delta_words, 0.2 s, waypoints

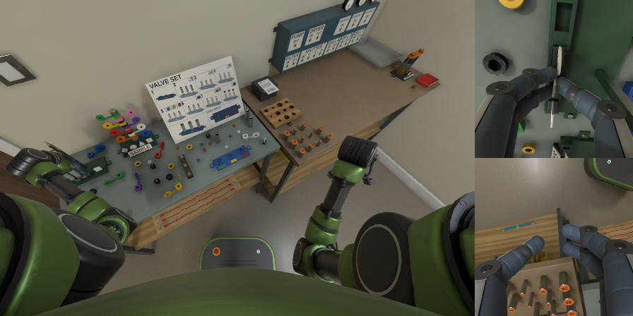R 392 635 285, 0 100 0, -93 0 -37, 20, tips 0 -19 145, 12 18 147, -12 18 147. L -682 722 334, 4 100 2, -50 0 86, 0, tips 0 9 145, 12 -6 146, -12 -5 146. Base. Head 0 60. Camera 1551, 0 87 50, 100 0 0

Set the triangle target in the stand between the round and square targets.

R right 0 open 1t500500500i500501500m500501500 L down 3t500488495i500507497m500509496 B500500500
